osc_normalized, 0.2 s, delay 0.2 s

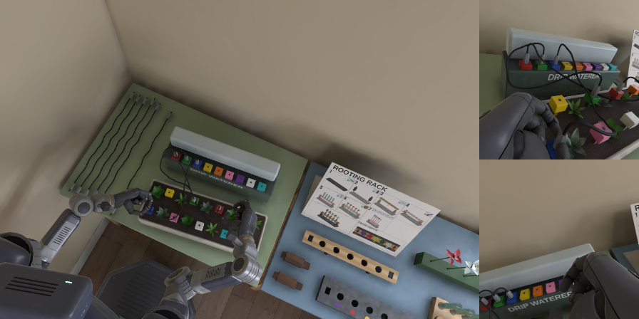R 477 -221 301, 27 73 -63, 94 -35 0, 12, tips 17 28 106, 17 66 108, 7 44 74, -10 41 66, -22 39 60. L 391 58 135, -6 -79 -61, -100 6 2, 2, tips 19 -34 107, 19 -58 109, 6 -45 62, -10 -43 55, -22 -42 51. Base. Camera 200 -272 1477, 36 7 -93, 40 -91 8

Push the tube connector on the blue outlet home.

[0.000, 0.000, 0.000, 0.000, 0.000, 0.000, 0.76, 0.000, 0.000, 0.000, 0.000, 0.000, 0.000, 0.000, 0.000, 0.000, 0.000, 0.000, 0.000, 0.000, 0.000, 0.000, 0.002, -0.002, 0.031, 0.000, 0.000, 0.000, 0.83, 0.000, 0.021, 0.002, -0.005, -0.021, -0.001, 0.000, 0.000, 0.000, 0.000, 0.000, 0.000, 0.000, 0.000, 0.000, 0.000, 0.000, 0.000]
